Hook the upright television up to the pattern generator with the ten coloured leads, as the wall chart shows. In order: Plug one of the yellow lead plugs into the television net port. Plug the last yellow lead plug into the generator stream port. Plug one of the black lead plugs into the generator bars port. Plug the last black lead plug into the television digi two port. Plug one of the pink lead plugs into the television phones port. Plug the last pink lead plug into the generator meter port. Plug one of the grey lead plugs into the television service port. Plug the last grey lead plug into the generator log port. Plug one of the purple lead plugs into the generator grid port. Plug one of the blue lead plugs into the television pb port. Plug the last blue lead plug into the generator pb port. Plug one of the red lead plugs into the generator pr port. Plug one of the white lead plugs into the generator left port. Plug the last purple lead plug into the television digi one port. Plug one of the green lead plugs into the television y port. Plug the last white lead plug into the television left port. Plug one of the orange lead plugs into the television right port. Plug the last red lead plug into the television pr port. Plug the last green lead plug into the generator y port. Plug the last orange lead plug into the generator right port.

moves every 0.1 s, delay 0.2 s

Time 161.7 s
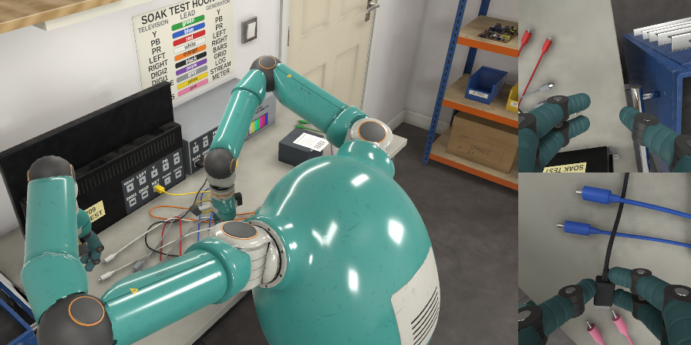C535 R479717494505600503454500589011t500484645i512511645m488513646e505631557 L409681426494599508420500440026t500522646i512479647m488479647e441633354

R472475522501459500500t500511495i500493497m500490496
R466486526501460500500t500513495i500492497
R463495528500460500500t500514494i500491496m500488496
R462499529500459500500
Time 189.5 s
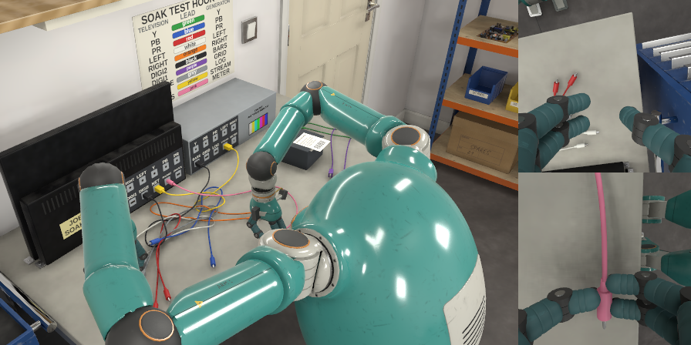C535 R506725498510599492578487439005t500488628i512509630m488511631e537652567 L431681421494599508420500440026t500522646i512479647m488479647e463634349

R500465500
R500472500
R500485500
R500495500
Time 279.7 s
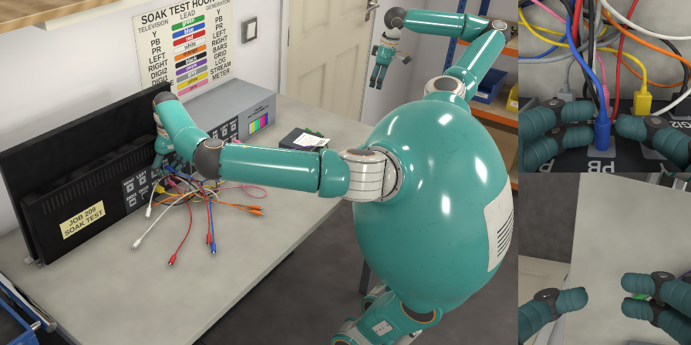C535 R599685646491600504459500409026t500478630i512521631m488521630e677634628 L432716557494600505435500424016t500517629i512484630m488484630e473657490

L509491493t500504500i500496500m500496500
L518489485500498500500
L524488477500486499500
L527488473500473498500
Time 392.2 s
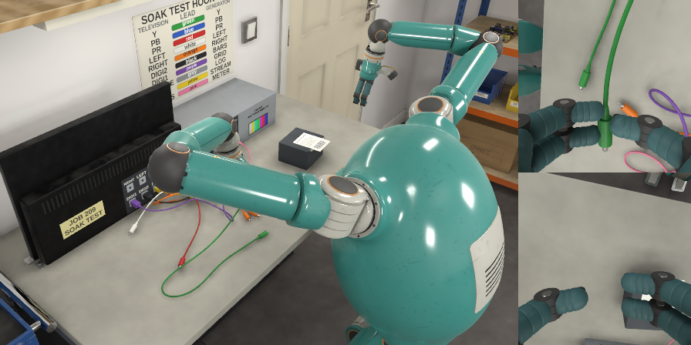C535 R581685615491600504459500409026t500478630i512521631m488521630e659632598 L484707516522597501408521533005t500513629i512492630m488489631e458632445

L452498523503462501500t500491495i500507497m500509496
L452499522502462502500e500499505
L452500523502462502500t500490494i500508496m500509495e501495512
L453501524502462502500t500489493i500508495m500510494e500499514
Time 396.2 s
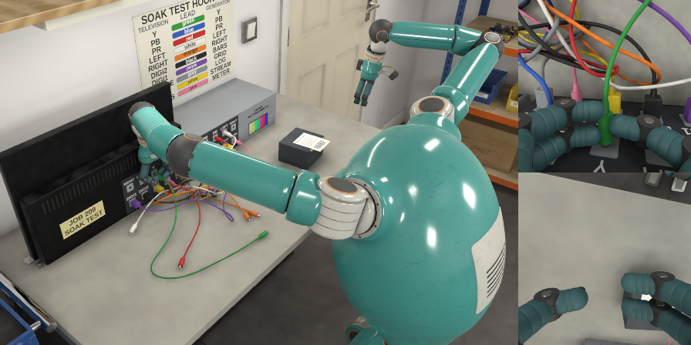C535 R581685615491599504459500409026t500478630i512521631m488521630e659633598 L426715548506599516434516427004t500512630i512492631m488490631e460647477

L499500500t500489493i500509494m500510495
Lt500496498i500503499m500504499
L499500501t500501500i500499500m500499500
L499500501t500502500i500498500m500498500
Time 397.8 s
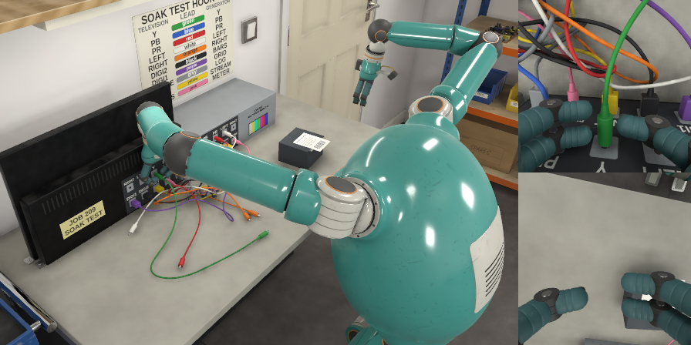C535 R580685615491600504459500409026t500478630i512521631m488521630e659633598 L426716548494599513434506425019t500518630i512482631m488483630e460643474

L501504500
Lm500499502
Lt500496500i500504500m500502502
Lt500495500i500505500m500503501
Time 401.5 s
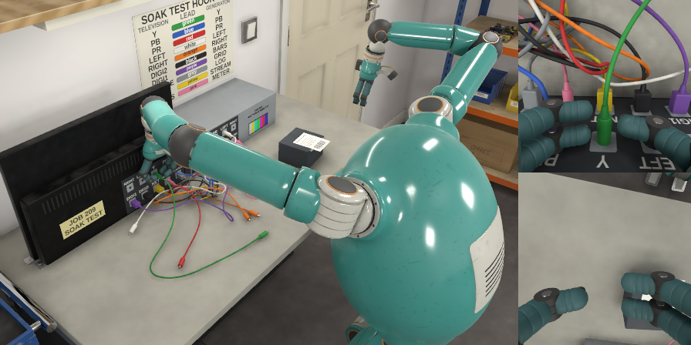C535 R580685616491600504459500409026t500478630i512521631m488521630e659633598 L426713547493600506435500424023t500520630i512481631m488478632e462641478

L518488474499476498500m500503499
L511490471499468497500e499481476
L503492469499464497500e500483477
L494494469499462497500m500501500e500488480
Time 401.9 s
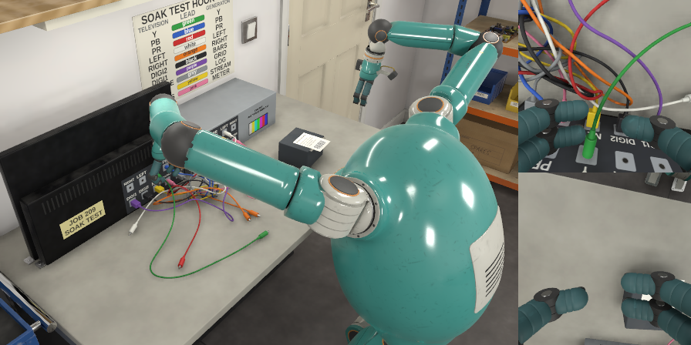C535 R580685615491600504459500409026t500478630i512521631m488521630e659633598 L433708536493600503460500408027t500522630i512479631m488478631e460633466

L487496470500461498500
L483499472500462498500
L480500473500462497500
L478503474500462497500e498502489
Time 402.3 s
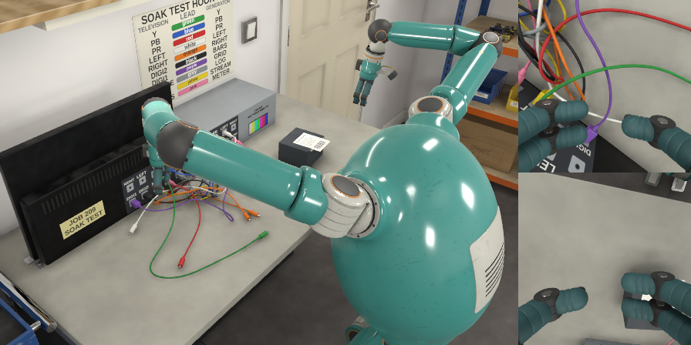C535 R580685615491600504459500409026t500478630i512521631m488521630e659633598 L429707524495600500516500401026t500522630i512479631m488479631e460629458

L478507476501462498500e499501490
L479513479501462498500e498504494
L480520483501462498500
L484527490501463498500
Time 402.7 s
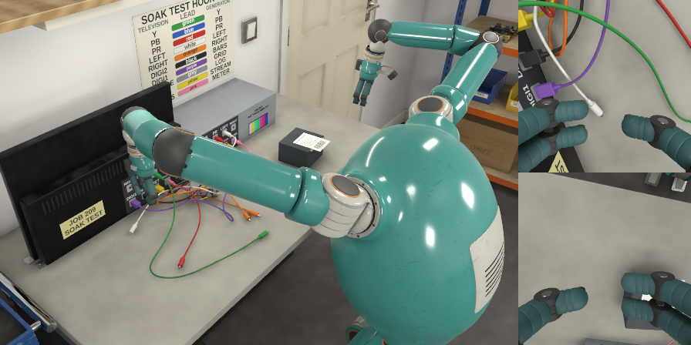C535 R580685615491600504459500409026t500478630i512521631m488521630e659633598 L420709513498600499567500426026t500522630i512479631m488479631e459630453

L488528496502465499500
L492529500501475499500
L495524502501486500500
L498514503
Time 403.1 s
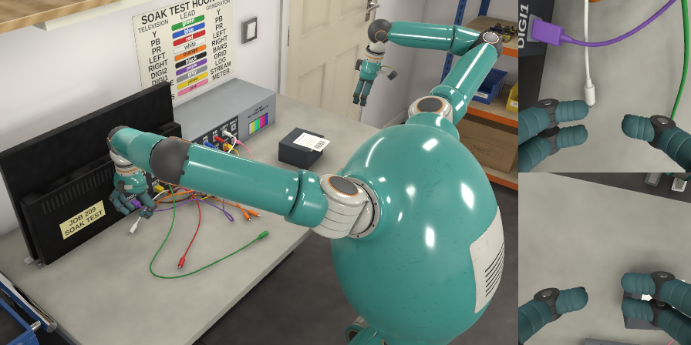C535 R580685615491600504459500409026t500478630i512521631m488521630e659633598 L415721510501600500594499465026t500522630i512479631m488479631e457637455

L499505501500499500500
hold
hold
L498504503505502505500t500496500i500503500m500504500e501495492
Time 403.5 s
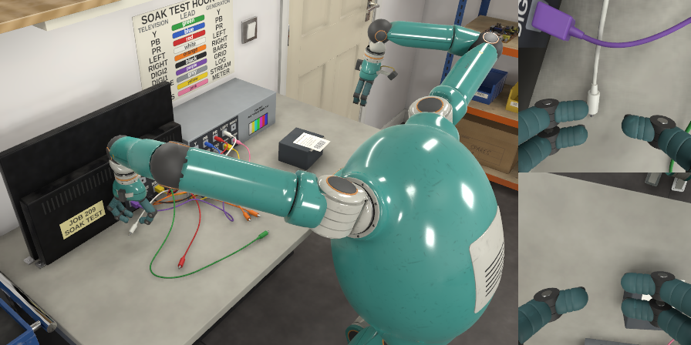C535 R580685615491600504459500409026t500478630i512521631m488521630e659633598 L414725511500600500595500470026t500522630i512479631m488479631e457639456

L496508506510504509500t500498499i500502499m500502499e500495485
L495510506513506510500t500497500i500503500m500503500e499498481
L496511505512506508500t500499499i500502499m500501499
L497512504508503505500t500496498i500504498m500503499
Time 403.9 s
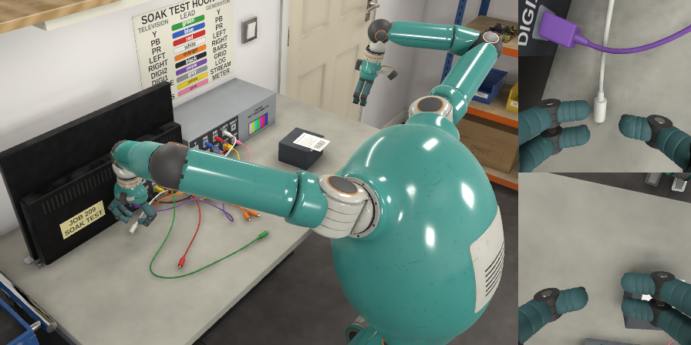C535 R581685615491600504459500409026t500478630i512521631m488521630e659633598 L413728513491599512593513465022t500520629i512481631m488481630e457638451

L499515502503501502500t500501500i500501500m500501500
L500513501t500498499i500503499m500503499
L500508500t500500501i500500501m500500501
Lt500500501i500499501
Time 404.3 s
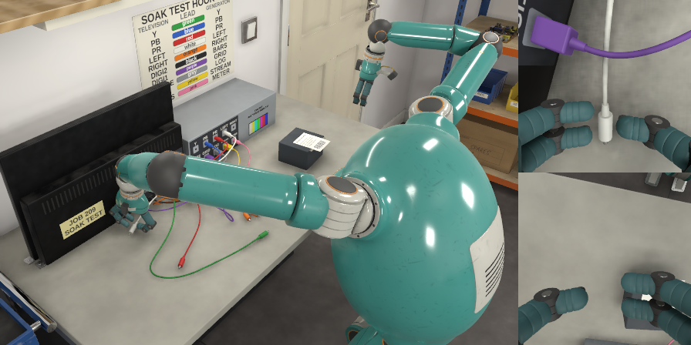C535 R580685615491600504459500409026t500478630i512521631m488521630e659633598 L412733514487597519591520463018t500519628i512484630m488483630e456640449

L500501500
Lt500497501i500504501m500504501
Lt500495500i500505500m500505500
Lt500495500i500505500m500505500
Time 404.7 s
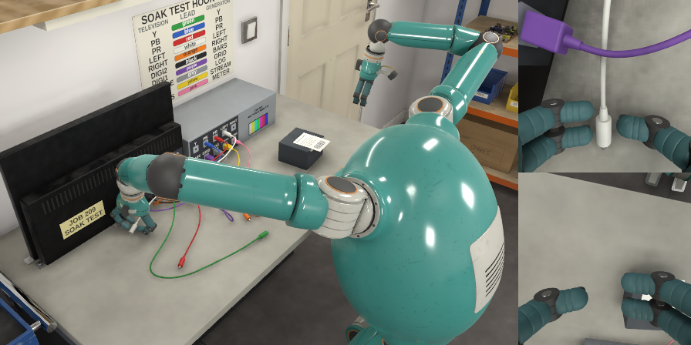C535 R580685615491600504459500409026t500478630i512521631m488521630e659633598 L412734514487597519591520463017t500518629i512484631m488484631e456641449

Lt500496500i500505500m500505500
Lt500499500i500505500m500501500
Lt500501500i500501500
Lt500497498i500503498m500504498
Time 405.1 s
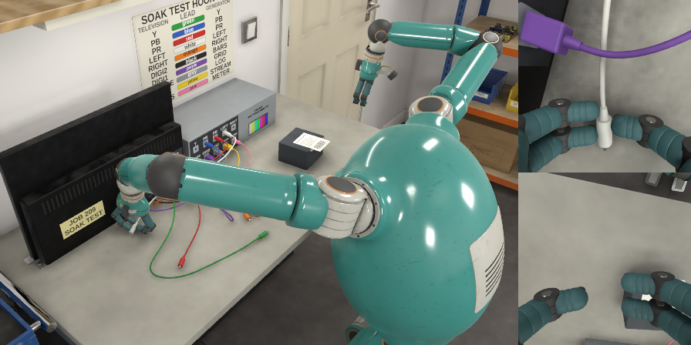C535 R580685615491600504459500409026t500478630i512521631m488521630e659633598 L412734514487597519591520463008t500514630i512489631m488488631e456641449

Lt500494496i500505497m500506497
Lt500492495i500507496m500508496
hold
hold
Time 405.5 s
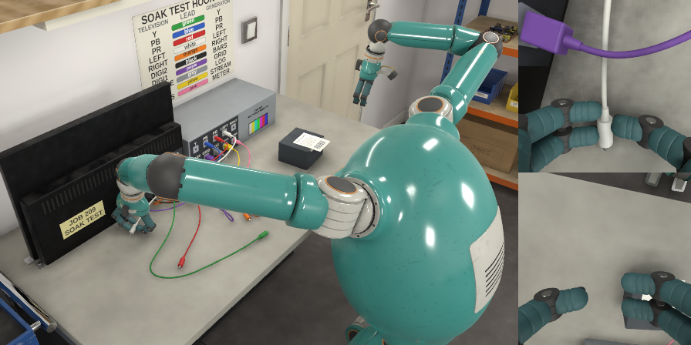C535 R580685615491600504459500409026t500478630i512521631m488521630e659633598 L412734514487597519591520463006t500513629i512490630m488489631e456641449

L503492497t500489494i500509495m500509495
L507483495500502500500t500488493m500510494
L510478496499513501500i500510494m500511494
L511478498497525502500
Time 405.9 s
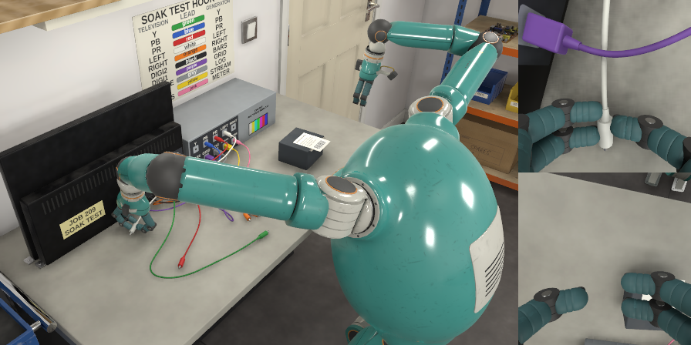C535 R580685615491600504459500409026t500478630i512521631m488521630e659633598 L413732513487597519591520463005t500513629i512491630m488489630e456640449

L511481500496533503500e502493494
L511483503495536503500
L512484506495538504500
L512486508496538504500
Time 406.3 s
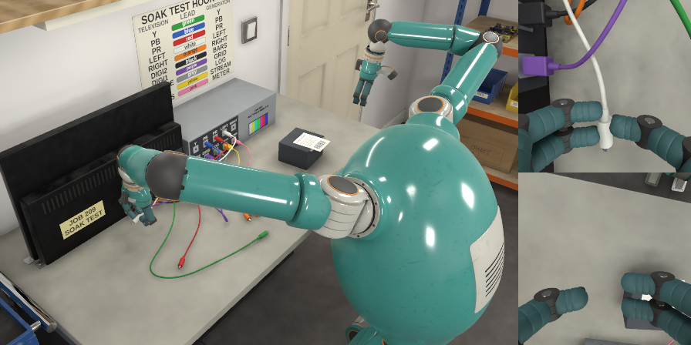C535 R580685615491600504459500409026t500478630i512521631m488521630e659633598 L418722513492598519565519426005t500512628i512491630m488490630e458636444

L512488510497538505500e500498505
L512489513498539505500e501497505
L511490514499539506500e500499506
L510491514499538506500e500501505
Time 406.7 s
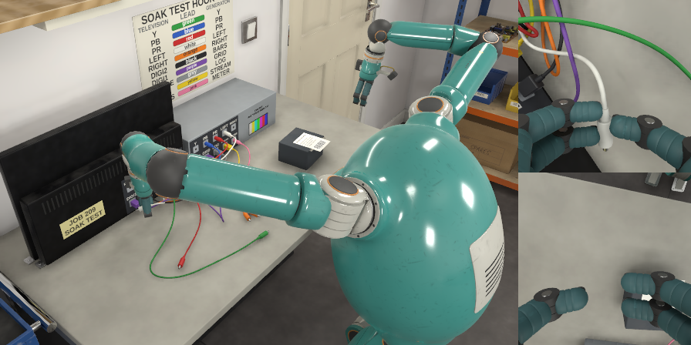C535 R580685615491600504459500409026t500478630i512521631m488521630e659633598 L424717518497598517513518402005t500512628i512491630m488490630e458635445

L509492516500539506500e499502510
L506495519501538505500e499504512
L502499521501535505500
L499500522502530504500
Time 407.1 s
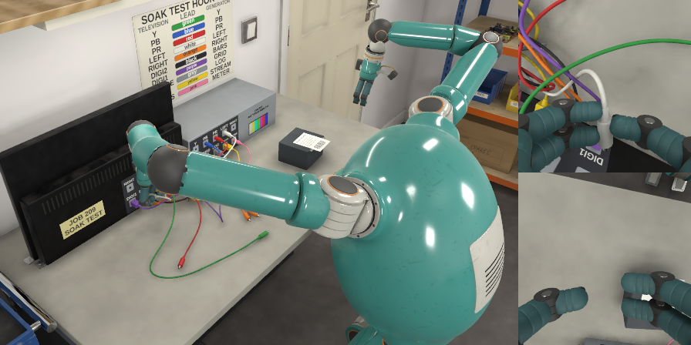C535 R580685615491600504459500409026t500478630i512521631m488521630e659633598 L427714525500598518457517411005t500512628i512491630m488490630e457636449

L496503521501518503500
L495505518501506501500
L497504511
hold
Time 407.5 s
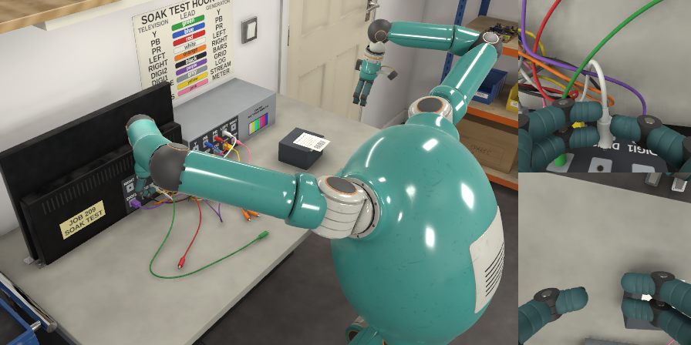C535 R580685615491600504459500409026t500478630i512521631m488521630e659633598 L426715533502598520433516427005t500512628i512491630m488490630e457640457

hold
hold
L496500503
L492500506
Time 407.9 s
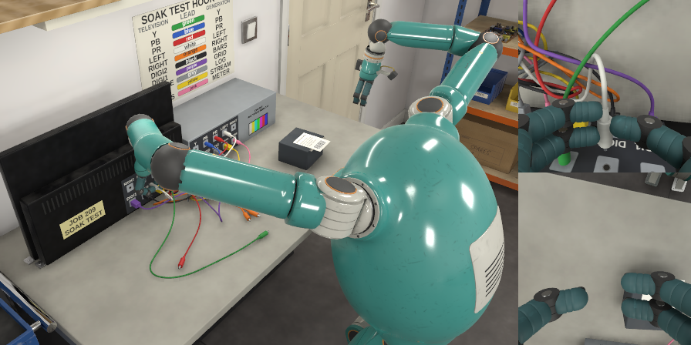C535 R580685615491600504459500409026t500478630i512521631m488521630e659633598 L425715534502598520433516427005t500512628i512491630m488490630e457641458

L491501508
L491501507
L493501505
L495500504
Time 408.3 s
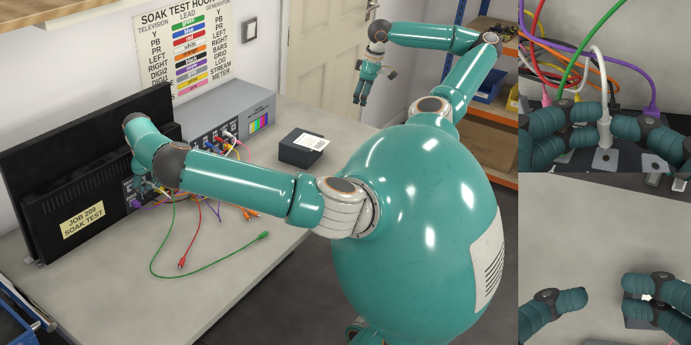C535 R580685615491600504459500409026t500478630i512521631m488521630e659633598 L422715537502598520433516427005t500512628i512491630m488490630e457643462

L496500504
L497500503
L497501503
L496500503
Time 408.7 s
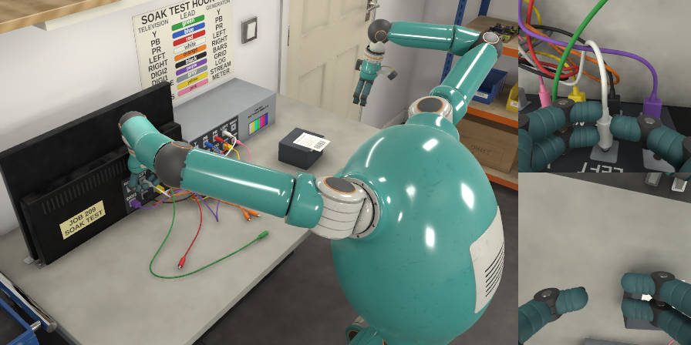C535 R580685615491600504459500409026t500478630i512521631m488521630e659633598 L420715538502598520433516427005t500512628i512491630m488490630e457644464

hold
L497500502
hold
hold
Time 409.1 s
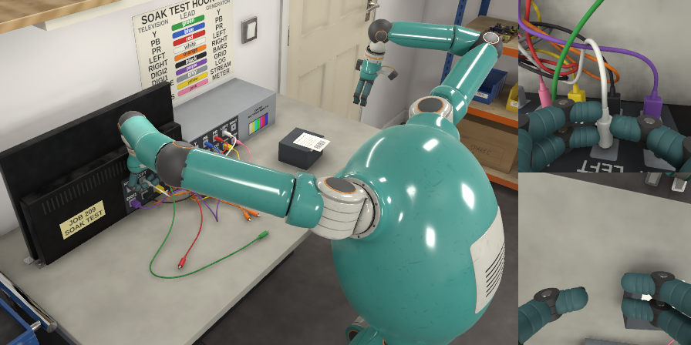C535 R581685615491600504459500409026t500478630i512521631m488521630e659633598 L420715539502598520433516427005t500512628i512491630m488490630e457645465

L497500503
L495500503t500487493i500511494m500512494
L494500504
L494500505
L493500506t500487492e503499509
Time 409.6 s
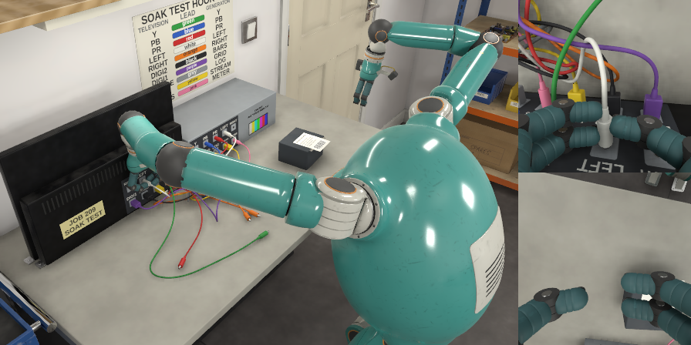C535 R581685615491600504459500409026t500478630i512521631m488521630e659633598 L419715539502598520433516427005t500512628i512491630m488489630e457645466

L492500507
L491500507
L493501506
hold
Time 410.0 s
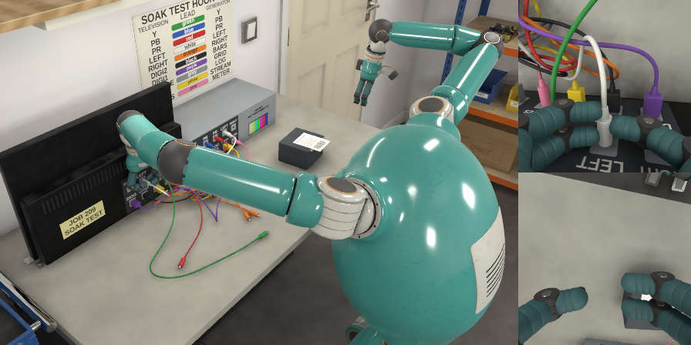C535 R581685615491600504459500409026t500478630i512521631m488521630e659633598 L418715540502598520433516427005t500512628i512491630m488489631e458645469

hold
hold
R491503492500504500500 L497499502
R482505481500508500500 L499499500
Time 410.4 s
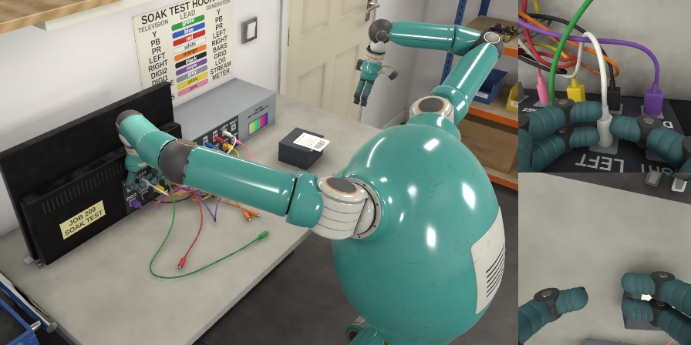C535 R581685615491600504459500409026t500478630i512521631m488521630e659633598 L418716540502598520433516427005t500512628i512491630m488490630e458645469

R475506472499513499500 L499499500t500491495i500507496m500508496
R472507465499517499500 L499499500t500498498i500500498m500501498
R468508459499521500500 L499496500t500506501i500493500m500494500
R465508455498524500500e450502526 L500492499t500504501i500495500m500496500
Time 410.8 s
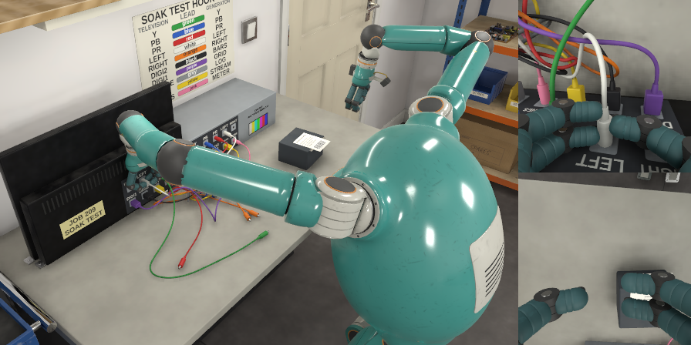C535 R572687604493600505443501418026t500478630i512521631m488521630e651634604 L418715540502598520433516427006t500512629i512490630m488489631e457644467

R463509452498526500500e440500525 L507487494t500511502i500489501m500490500
R462509451498526500500e432500521 L515485486499500500500t500507500i500492500m500493500
R463509451498526500500e427501516 L520483476499501500500
R463509452498526500500e425497506 L522481468498502501500i500498500
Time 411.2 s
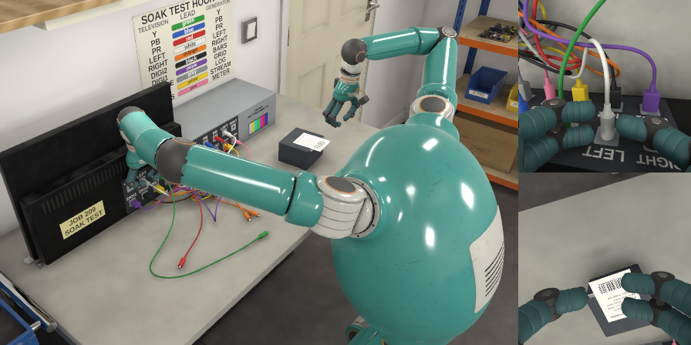C535 R557691584496600506418500443026t500478630i512521631m488521630e625634615 L421711537501598520433516427023t500521630i512481631m488481631e457640462

R463509452498526500500 L523481459498503502500
R463510451498527500500 L524483450497504501500
R462508450498527501500 L522481446497504501500e509484447
R462509450497527501500 L522483445496504502500t500499500e514487447
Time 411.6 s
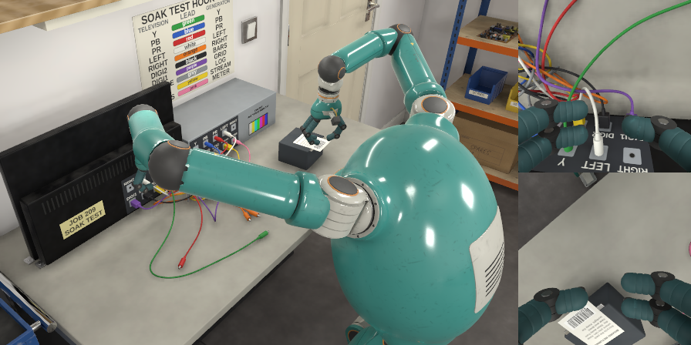C535 R541695563499600506402501478026t500478630i512521631m488521630e593633615 L431703520500598518430512430027t500523629i512479631m488479631e459632442

R463509452497526501500 L521483446497504502500e516493447
R464511452497526500500 L522487444496504501500e518500447
R463506452499525501500 L520481446497504502500
R463509451499526501500 L521483445497504502500
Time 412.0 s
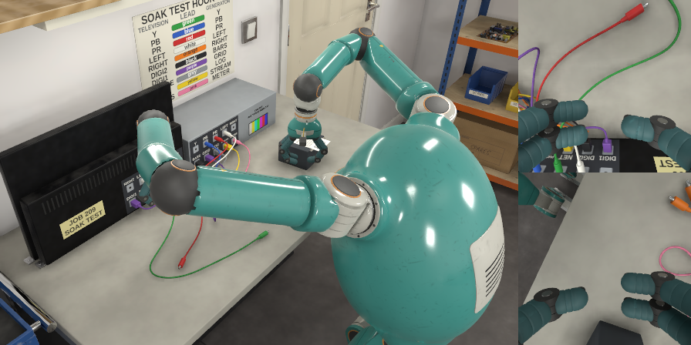C535 R525699542501600503401500517026t500478630i512521631m488521630e566633603 L441696497498599513426507433026t500522629i512479631m488479631e466629419

R463509452498526501500 L519485448497504502500
R464510453498525501500 L517486453497504502500
R467515457498524501500e468504458 L515487459497503502500
R472520463499522502500 L514489464498502501500
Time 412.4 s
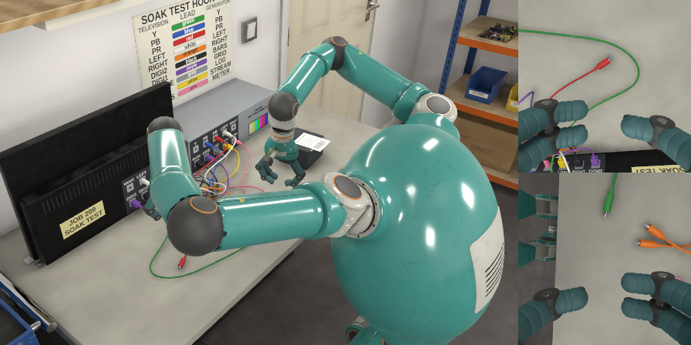C535 R510703521502600502415500553026t500478630i512521631m488521630e547634585 L449689475495599510422502438026t500522629i512479631m488479631e477633399

R479526473499518502500 L512491470498502500500
R487530483499514501500 L509493477
R494530493499509501500 L505496488
R498526498499505501500
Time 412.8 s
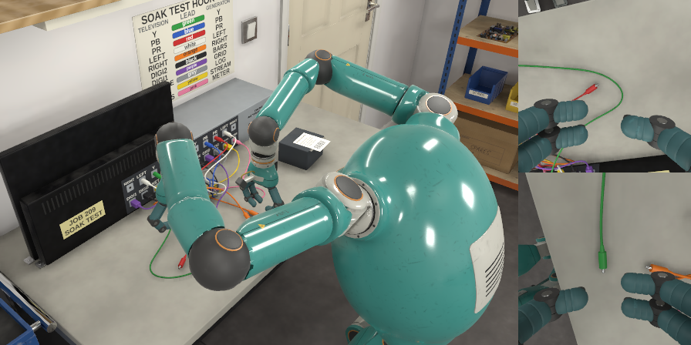C535 R501713509501600501433500574026t500478630i512521631m488521630e538639572 L455685461494599508420500440026t500522629i512479631m488479631e485637389

R499515500 L500500500
hold
hold
hold
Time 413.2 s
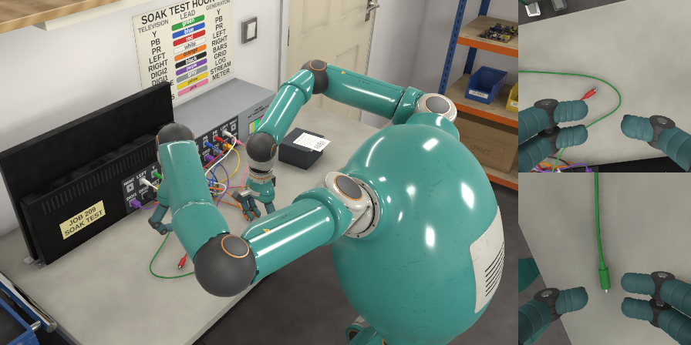C535 R500720508500600500436500577026t500478630i512521631m488521630e536643571 L455685461494600508420500440026t500522629i512479631m488479631e486638388

R502510501503497502500t500502500i500499500
R504520502506494505500t500504498i500497499m500498499
R505524501506493506500t500502500i500499500m500499500
R504522501506494506500t500503499i500498499m500497499e496502492
R503520501504496503500t500505498i500496498m500496498e497503493
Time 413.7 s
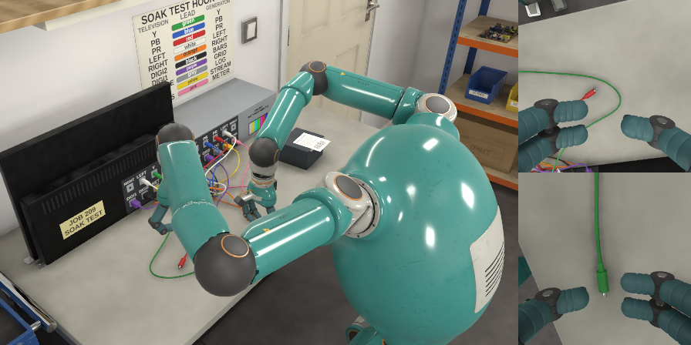C535 R501725508496600504433495574024t500479629i512520631m488521630e536644570 L455685461494600508420500440026t500522629i512479631m488479631e486638388

R501516501t500507497i500494498m500495498
R500512500t500498501i500500501m500500501
R500510500t500500501i500499501m500499501
R500505500t500497502i500501501m500501501
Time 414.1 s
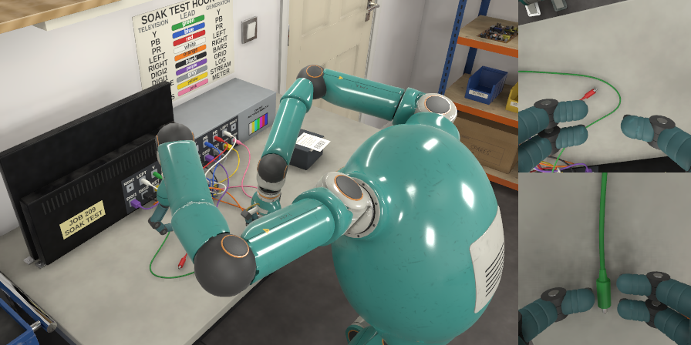C535 R502734509491599509429487569013t500486627i512516629m488516628e534647567 L455685460494600508420500440026t500522629i512479631m488479631e486637388

Rt500499501i500500501m500500501
Rt500498502
Rt500502502i500497501m500497501
Rt500503502i500495500m500495500
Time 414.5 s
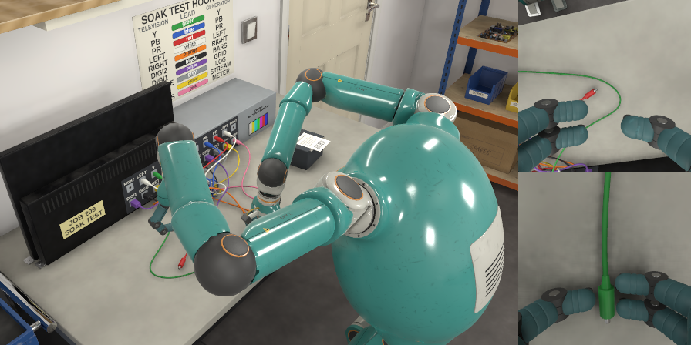C535 R502735509491599509429487569016t500484628i512517631m488517630e534648567 L455685460494600508420500440026t500522629i512479631m488479631e486637388

Ri500495500m500495500
Rt500503501i500495500m500495500
R499502501t500497501i500495500m500501500
Rt500499500i500499499m500499499
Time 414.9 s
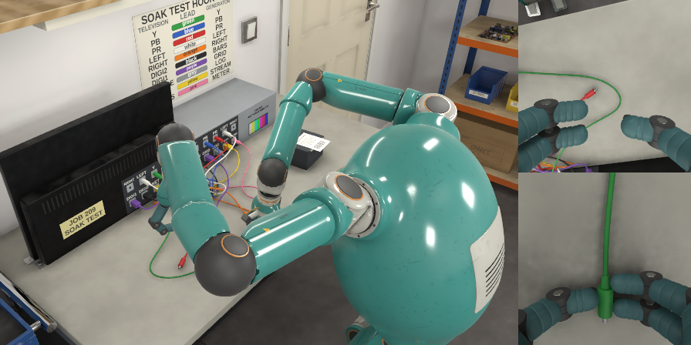C535 R502735509491599509429487569009t500487628i512512631m488513631e534648567 L455685460494600508420500440026t500522629i512479631m488479631e486637388

Rt500502499i500497498m500497498
Rt500506498i500496497m500494497
hold
Rt500506498i500494497m500494498
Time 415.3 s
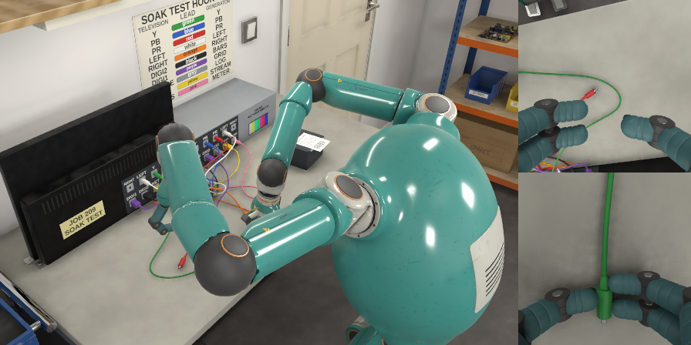C535 R502735509491599509429487569007t500487628i512511630m488512630e534648567 L455685460494600508420500440026t500522629i512479631m488479631e486637388

hold
hold
R499491500t500509496i500492496m500491496
R498480500t500510495i500491495m500490495
R497468500t500511494i500490495
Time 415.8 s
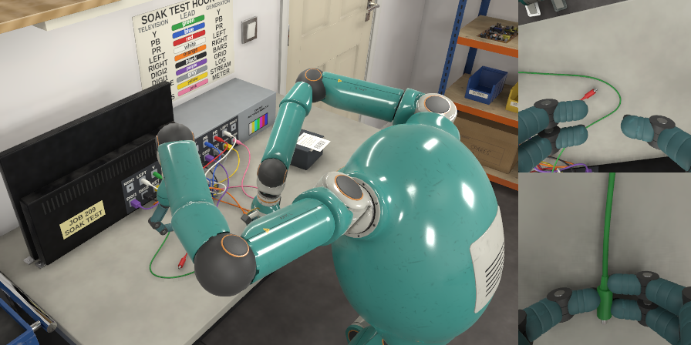C535 R502734509491599509429487569006t500488628i512510630m488511630e534647567 L455685461494600508420500440026t500522629i512479631m488479631e486637388

R497461499m500489495
R496451499500499500500e507471502
R496445499499497500500i500490494e509469502
R496441500499497499500e510471502
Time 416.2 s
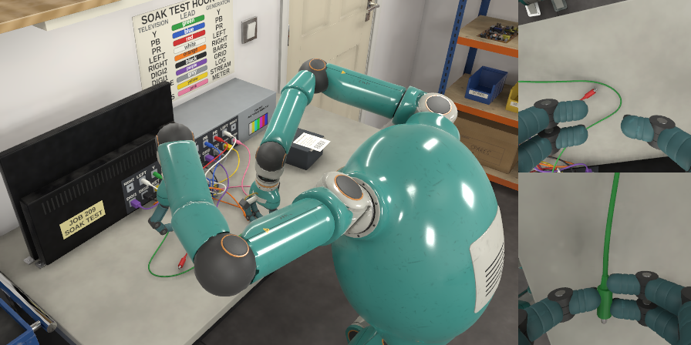C535 R500718509491599509429487569005t500488628i512510630m488511631e536638569 L455685461494600508420500440026t500522629i512479631m488479631e486638388

R497439500499497499500e511471501
R498439500499497499500e511472499
R499439501499497499500e511473497
R500439501500497499500 Le500502499
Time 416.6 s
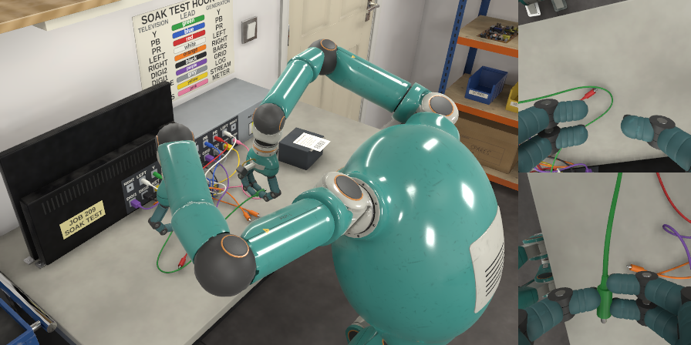C535 R499692508491599507425489565005t500488628i512510630m488511631e541625569 L455685461494600508420500440026t500522629i512479631m488479631e486638388

R500438502500497499500
R501440503499497498500
R503438506499497499500
R509444515500497499500e517477501
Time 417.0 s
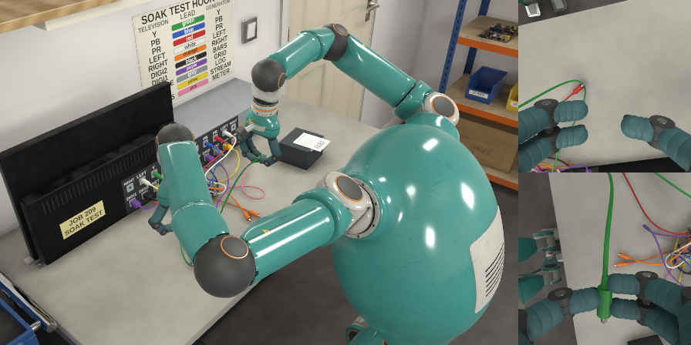C535 R499665509493600505422491562005t500488628i512510630m488511631e546615567 L455685460494600508420500440026t500522629i512479631m488479631e486638388

R515450525500497499500e521480511
R522464537499497499500e525487526
R526478547499497499500e534488535
R530491552500497499500e540493541
